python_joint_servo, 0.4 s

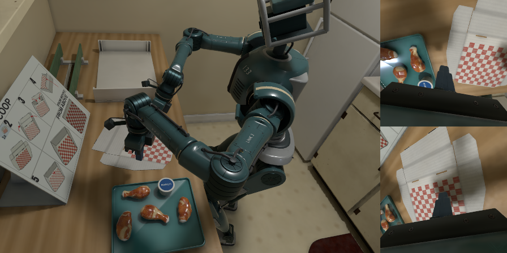R joints 89 1 -95 92 -112 67 -83, 445 152 42, 32 33 -89, 3 -94 -34, 0. L joints 110 73 -106 109 96 -92 34, 411 363 90, 0 2 -100, -3 -100 -2, 0. Torso joints 343. Base. Camera 225 865 737, 6 -73 -68, -98 -18 12
right.servo_j([1.557, 0.020, -1.654, 1.598, -1.947, 1.161, -1.449])
right.gripper.move(0.000)
left.servo_j([1.916, 1.267, -1.846, 1.908, 1.668, -1.600, 0.598])
left.gripper.move(0.000)
torso.move(0.343)
base.move(0.000, 0.000, 0.000)

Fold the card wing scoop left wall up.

right.servo_j([1.503, -0.002, -1.703, 1.575, -2.011, 1.117, -1.422])
left.servo_j([1.914, 1.266, -1.846, 1.904, 1.669, -1.599, 0.596])
left.gripper.move(0.001)
